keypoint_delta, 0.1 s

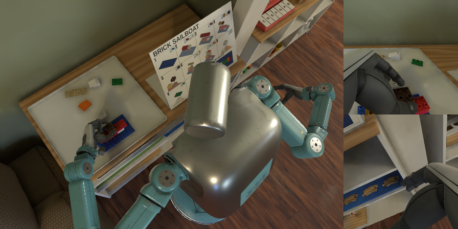R 555 1085 504, -75 55 -36, -15 40 91, 96, tips 15 -12 123, 21 106 124, 4 106 125. L -188 938 299, 60 64 48, 63 0 -78, 22, tips 15 -21 124, 15 -72 126, 6 -44 64. Base. Camera 1823, 5 93 36, 100 -6 0

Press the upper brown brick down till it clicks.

Rt500500500 L509497487497500504503500497t500501500i500500500m500502507 B500500500
